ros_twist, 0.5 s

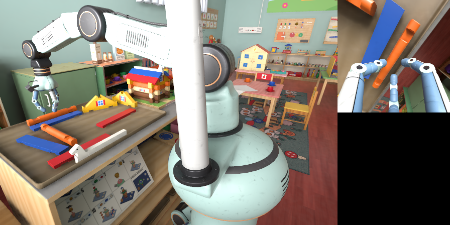R 662 119 873, 1 1 -100, 100 -1 1, 39, tips 0 -27 146, 24 14 147, -24 14 147. Base. Camera -222 487 1197, 51 -76 -40, -83 -56 1

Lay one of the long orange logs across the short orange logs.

twist: {linear: {x: -0.003, y: 0.000, z: -0.042}, angular: {x: 0.00, y: 0.00, z: 0.00}}
gripper: {position: 0.037}
thumb: {thumb_x: 0.000, thumb_y: 0.000, thumb_z: 0.000}
index: {index_x: -0.003, index_y: 0.000, index_z: 0.000}
middle: {middle_x: 0.002, middle_y: -0.002, middle_z: 0.000}
cmd_vel: {linear: {x: 0.000, y: 0.000}, angular: {z: 0.000}}
